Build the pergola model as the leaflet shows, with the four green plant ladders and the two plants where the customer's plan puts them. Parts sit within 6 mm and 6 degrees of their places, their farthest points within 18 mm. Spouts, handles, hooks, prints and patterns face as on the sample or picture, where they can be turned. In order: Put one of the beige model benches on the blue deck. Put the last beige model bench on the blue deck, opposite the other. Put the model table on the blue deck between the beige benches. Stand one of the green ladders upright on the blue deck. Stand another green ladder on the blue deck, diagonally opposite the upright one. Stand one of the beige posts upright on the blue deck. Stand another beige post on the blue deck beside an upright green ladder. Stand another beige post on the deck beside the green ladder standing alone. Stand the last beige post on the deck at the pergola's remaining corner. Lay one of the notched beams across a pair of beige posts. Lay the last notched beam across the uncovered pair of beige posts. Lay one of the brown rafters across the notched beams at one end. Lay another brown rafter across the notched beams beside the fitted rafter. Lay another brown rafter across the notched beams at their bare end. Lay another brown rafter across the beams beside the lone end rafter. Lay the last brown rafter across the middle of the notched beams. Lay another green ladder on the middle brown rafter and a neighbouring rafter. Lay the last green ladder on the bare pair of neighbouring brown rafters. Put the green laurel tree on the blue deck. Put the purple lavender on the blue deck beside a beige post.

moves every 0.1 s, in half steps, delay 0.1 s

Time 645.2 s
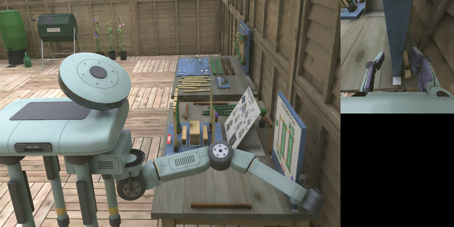C523 R623724549508548588600500491064e543671539

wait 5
R499500502
hold
hold
hold
R498500503504500500500
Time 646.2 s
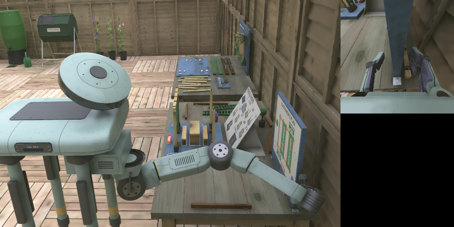C523 R623724549508548588600500491064e543671539

R499502511510500499500
R497504517517500498500
R497506521524500498500
R498510520527500497500
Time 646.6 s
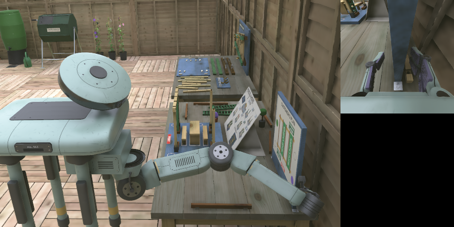C523 R623725552508539592600500491064e543672539

R499514518524500498500
R499522511517500498500
R498524503
R499520497495500501500
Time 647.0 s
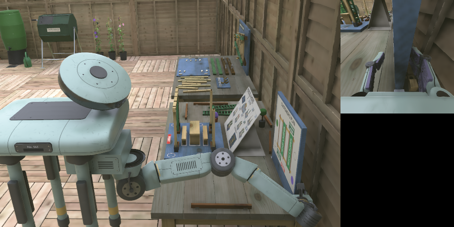C523 R622728555509524597600500491064e544677536

R501510491483500502500
R498506483474500501500
R498506476467500504500
R500506468465502505500
